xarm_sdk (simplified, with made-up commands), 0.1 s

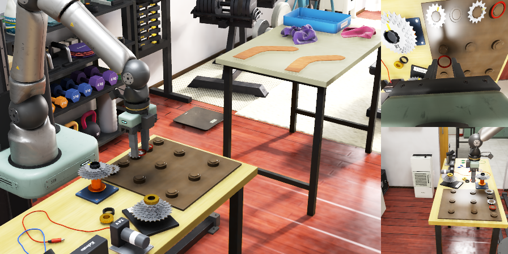R 439 46 101, 1 0 -100, -1 100 0, 35. Camera 1442 -1097 900, -53 73 -43, 81 58 -1
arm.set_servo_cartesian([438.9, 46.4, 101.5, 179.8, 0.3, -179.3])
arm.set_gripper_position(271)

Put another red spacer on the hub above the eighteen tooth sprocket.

arm.set_servo_cartesian([412.8, 0.6, 107.0, 180.0, 0.1, -179.3])
arm.set_gripper_position(2)
